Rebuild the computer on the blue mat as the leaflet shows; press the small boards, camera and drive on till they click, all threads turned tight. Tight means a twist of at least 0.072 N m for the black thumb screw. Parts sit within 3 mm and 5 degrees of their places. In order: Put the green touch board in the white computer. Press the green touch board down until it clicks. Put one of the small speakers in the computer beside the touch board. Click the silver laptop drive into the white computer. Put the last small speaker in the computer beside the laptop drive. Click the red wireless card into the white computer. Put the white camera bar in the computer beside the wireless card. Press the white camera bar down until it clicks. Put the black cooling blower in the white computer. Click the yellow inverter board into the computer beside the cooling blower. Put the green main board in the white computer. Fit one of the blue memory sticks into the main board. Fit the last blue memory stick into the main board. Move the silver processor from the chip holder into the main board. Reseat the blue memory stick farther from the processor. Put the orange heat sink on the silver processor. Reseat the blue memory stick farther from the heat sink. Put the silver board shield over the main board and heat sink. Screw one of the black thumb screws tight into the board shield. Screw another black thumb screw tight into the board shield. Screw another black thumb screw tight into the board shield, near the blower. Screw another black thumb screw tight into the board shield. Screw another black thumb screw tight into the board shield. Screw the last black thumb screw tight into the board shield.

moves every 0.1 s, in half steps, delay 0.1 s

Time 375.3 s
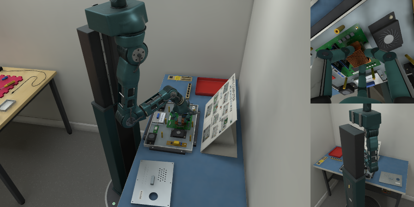C538 R529750519498600501405499469031t500472651i512507651m474515651e459701478

Rt499521491i486493493m524480486
Rt499521491i486493492m524480485
Rt499521491i487493492m524480485
Rt499521491i487494492m524480485
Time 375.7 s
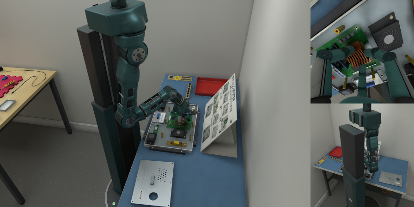C538 R529750519499600502405499469031t500472651i512507651m474515651e458701477

Rt499521491i487494493m524480486
Rt499521491i487494493m524480485
Rt499516494i490495495m519485490
Rt500506498i497498498m507494497
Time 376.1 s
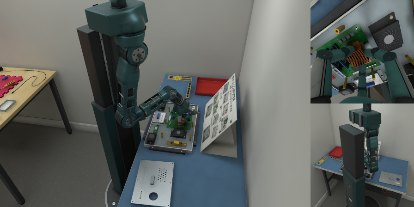C538 R529750519499600502405499469031t500472651i512507651m474515651e458701477

R500504500t500499500i501500500m499500500
hold
Rt500498500i501501500m499500500
Rt500497501i502501500m499500500
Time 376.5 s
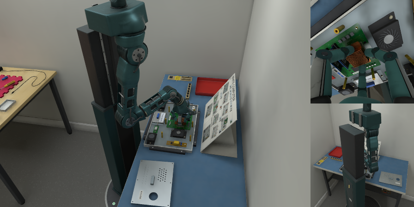C538 R529750519499600501405499469035t500471651i513508651m472516652e458701477

R500500500t500492501i507504500m496502500
R500486500t500492501i512507501m494503501
R500474500i515508501m493504501
R500478500t500498501m498501501
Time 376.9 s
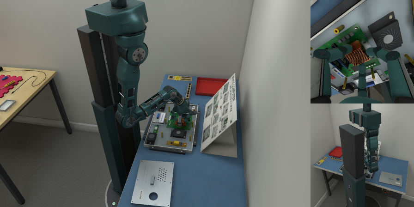C538 R529749519498600501405498469046t500464652i519511651m469518652e459701478

R500490500t500502500m501499500
Rt500503500i503502500m504498500
hold
R501498502500502500500t500502500i498499500
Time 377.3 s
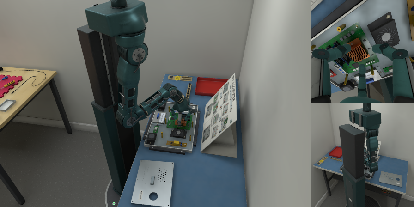C538 R529746519498600501405498469056t500464652i530517652m468519652e459701478

R503486507500510500500t500507500i493496500m505497500
R506474513499522498500t500512500i490494500m510494500
R509474524499538498500t500512500i490494500m510494500
R513480533499552498500t500512500i490494500m510494500
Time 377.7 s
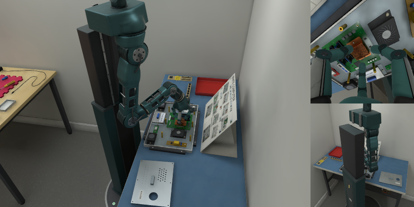C538 R530744520498600501403499476043t500470652i525514652m473516652e461701479

R517484540497564500500t500505500i496498500m505497500
R519486546498572501500t500506498i493496497m508496497
R520490548500576500500t500502500i498499500m502499500
R519496546502574499500t500503501i497498501m503498501
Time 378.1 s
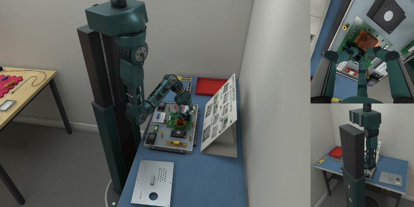C538 R533740528499600501402499519022t500481652i516509652m482510652e472703486

R516502539502562499500
R512506531503550500500t500505498i494496497m506496497
R508518519501534502500t500501500i499500500m502499500
R504528512501520502500
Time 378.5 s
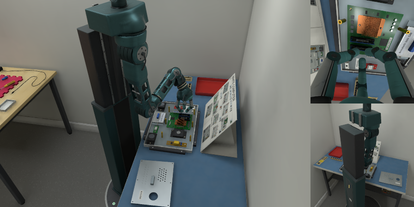C538 R536740536501600502420499560015t500485652i513507652m486508652e482702497

R501522504t500498501
R501508502500502500500
hold
R500500500
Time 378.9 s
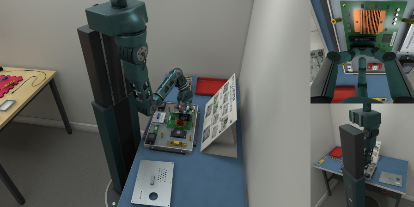C538 R537744538500600502426499567015t500484653i513508653m486508653e483702498

R499502498
R497512497502500499500
R497522497
R497526497
R500522500t500503500i497498500m503498500
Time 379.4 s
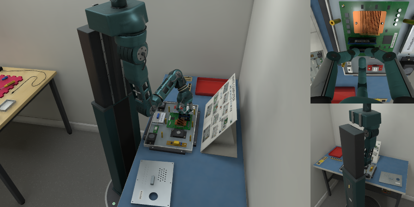C538 R537746537501600503426499567015t500484653i513508653m486508653e482702497

R500516500t500505500i495497500m505497500
R501512502t500505500
Rt500505500i495497500m505497500
R501502502t500505500i499500500m501499499
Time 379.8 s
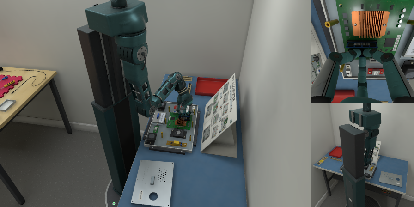C538 R537750537501600503426499567007t500488653i510506653m489506653e482702497

Rt500506500
Rt500503499i497498498m504498498
Rt500512492i482490488m520489488
Rt500523483i469482475m533481474
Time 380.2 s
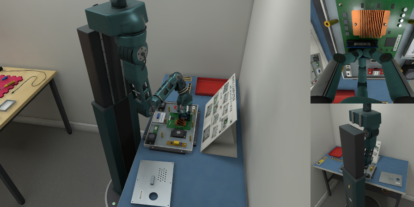C538 R537750538501600503426499567005t500492654i509505653m489507653e482702497

Rt500531476i463478463m540477461
Rt500529477
hold
Rt500528478
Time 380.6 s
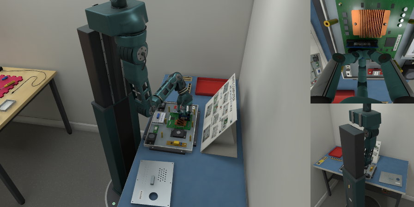C538 R537750538501600503426499567000t500494651i505503651m491505653e482702497

hold
R500498500
R500496500
R500496500500496500500
R500496500500492500500
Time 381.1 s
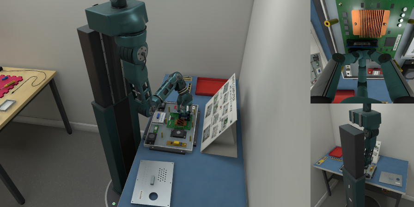C538 R537750538501600503426499567000t500494651i505503651m491505653e482702497

R500498500500490500500
R500500500500492500500
hold
hold
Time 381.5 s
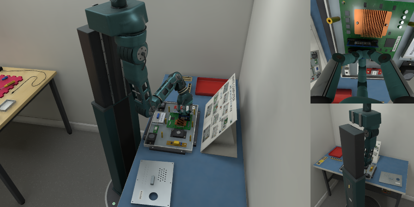C538 R537750538501600503422499563000t500494651i505503651m491505653e481702497

R500502500i465480465
R500504500
R500508500
R500508500
hold
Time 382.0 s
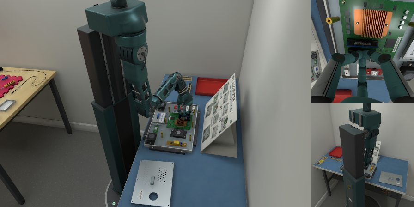C538 R537750538501600503422499563000t500494651i505503651m491505653e481702496

Rt500528479m539478463
R499500498t500520485i473485476m531482474
Rt500504496i491495493m513493491
Rt500493501i506503501m498501499
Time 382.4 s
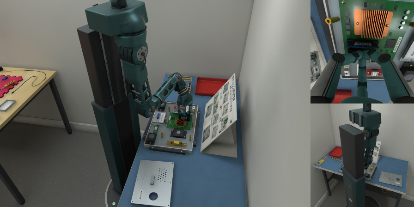C538 R537751538501600503422498563000t500494651i505503651m491505653e481702496

R500498500t500492502i508504502m496502500
R500498500t500492502
Rt500494502i506503502m498501500
R500496500t500498500i502501500
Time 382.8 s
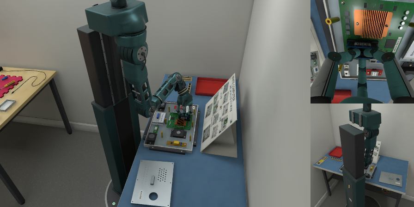C538 R537750538501600503422498562013t500485652i512507652m487507653e481702496

R500490500t500501500
R500484500m501500500
R500480500
R501478502
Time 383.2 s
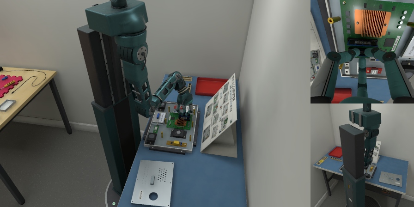C538 R537748538501600503422498562014t500485653i513507652m487508652e481702496

R503478507
R503482513
R504486517
R503492513
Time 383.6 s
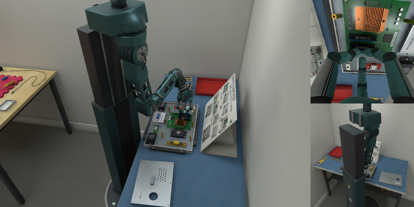C538 R537744539501600503422499562013t500485653i513507652m487507652e483702498

hold
hold
hold
R501488482500504500500t500494500i505503500m495503500
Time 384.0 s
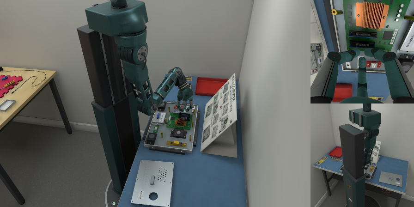C538 R537743541501600503422499562013t500485653i513507652m487507652e484702500

R500478462498510501500t500489500i510506500m490506500
R498480437498518501500t500488500i510506500m490506500
R496486416498524501500
R496490398497530500500t500497500
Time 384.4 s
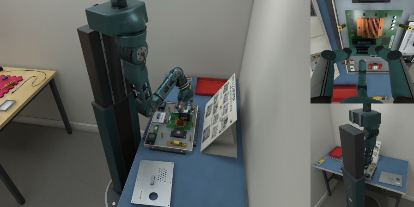C538 R537740531500600503428498569034t500474653i522512652m479512652e482702497

R493492393497532500500
R489494391499534498500
R485496389499534498500
R482496391498536501500
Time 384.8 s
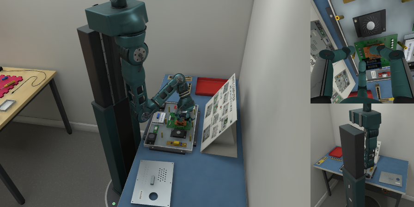C538 R536738509501600502446499584038t500473653i524514652m477513652e475703489

R481496393498538501500
R476498396497538503500
R471498397497538503500
R470498401497538503500
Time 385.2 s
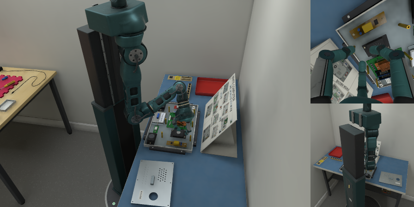C538 R531738488500600502469498595038t500473653i524514652m477513652e467703485

R466498404497538503500
R463500406497538503500
R460502409498538501500
R459504410500538503500
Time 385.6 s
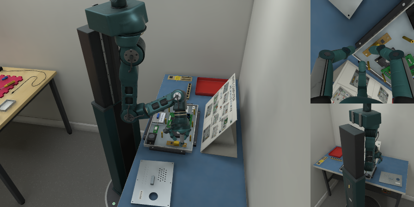C538 R524737468499600502496498600038t500473653i524514652m477513652e462702488

R453506412498538504500
R448508413497538503500
R442510415497538503500
R437514418498538501500
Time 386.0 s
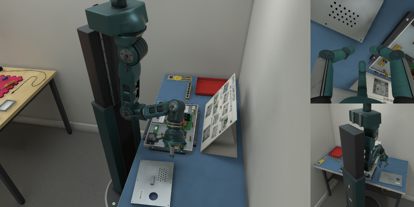C538 R514739450498600503523498597038t500473653i524514652m477513652e462702493

R431516420498538501500
R423522426496536501500
R418526433496534501500
R422528444496530501500
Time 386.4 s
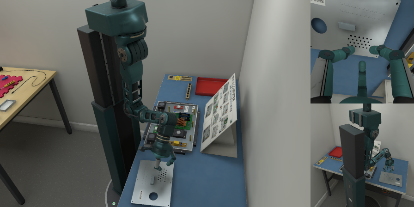C538 R499742435499600503547498588038t500473653i524514652m477513652e466702497

R434530456494524499500
R456534471496516501500
R475534484
R491522492498504501500
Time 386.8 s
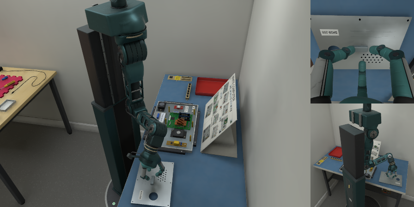C538 R487749427500600501560499580038t500473653i524514652m477513652e468702499

R499510498
hold
hold
R499512498
